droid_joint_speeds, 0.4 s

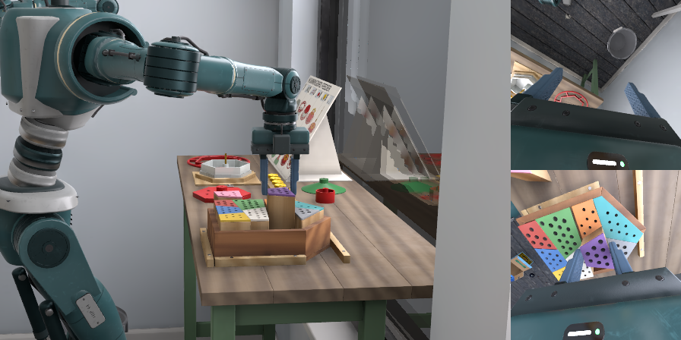R joints 74 93 -82 118 -93 82 -38, 332 -428 962, 1 0 -100, 90 -44 0, 46. L joints 39 108 -31 112 106 -94 12, 305 484 1105, 0 0 -100, 0 100 0, 110. Torso joints 436. Base. Camera -463 -1706 1305, 49 85 -20, 87 -50 1

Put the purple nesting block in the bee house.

[-0.11, -0.02, -0.08, -0.04, -0.07, -0.22, -0.01, 0.73, 0.00, 0.00, 0.00, 0.00, 0.00, 0.00, 0.00, 0.00, 0.000, 0.000, 0.000, 0.000]
